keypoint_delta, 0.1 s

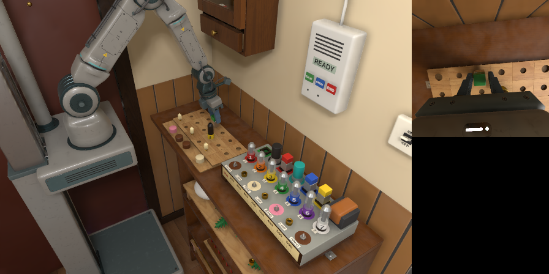R 7 726 1074, 18 98 10, 48 0 -88, 36. Base. Camera 776, -3 61 79, 100 5 0

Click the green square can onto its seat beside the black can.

R499518500501500500501500500 B500500500
